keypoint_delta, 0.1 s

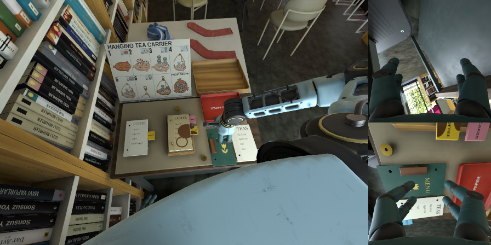R 164 647 318, 1 99 14, -9 -14 99, 55, tips 18 -35 131, 19 36 131, -19 35 131, -19 -36 131. L -138 880 12, 52 66 54, -30 -46 84, 112, tips 19 66 131, 19 -66 131, -19 -66 131, -19 66 131. Base. Head -27 60. Camera 1529, 0 87 50, 100 0 0

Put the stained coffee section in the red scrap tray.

R433505533499495482499508475t500500501i500500500m500500500r500500500 L500500500499500500500500500 B500500500 E500499
